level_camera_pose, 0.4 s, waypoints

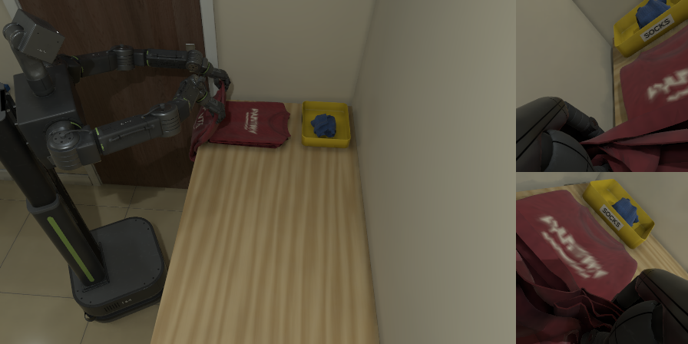R -170 1143 1282, -7 100 0, 100 7 2, 1, tips 17 33 104, 14 49 106, 3 46 105, -10 41 101, -23 42 92. L -153 1143 1485, 10 99 3, -95 10 -31, 4, tips 11 -31 104, 20 -48 105, 4 -49 105, -12 -45 103, -24 -44 92. Base. Camera 1265, 0 76 65, 100 -1 0
R458786570493600500600507502001t500500500i500500500m500500500r500500500l500500500 L462786621510599503405510469004t500500500i500500500m500500500r500500500l500500500 B500500500

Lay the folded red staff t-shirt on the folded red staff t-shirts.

R459787570493600500600507500000t501529485i503481492m501493497r500499500 L463787621510599503405511470000t506472486i497515493m500508496r501505497
